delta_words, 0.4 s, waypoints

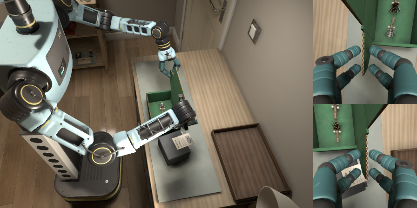R 138 896 549, 15 90 40, 98 -20 9, 12, tips 19 -14 131, 19 14 131, -19 15 131, -19 -15 131. L 89 896 831, 27 91 -33, -95 19 -25, 13, tips 19 15 131, 19 -15 131, -19 -15 131, -19 15 131. Base. Camera 1086, 1 82 58, 100 -2 0

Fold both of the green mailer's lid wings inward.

R left 1 down 1 cw 1 close 5t500504500i500497500m500495500r500505500 L left 1 down 1 ccw 1 close 6t500496501i500504501m500504500r500496501 B500500500
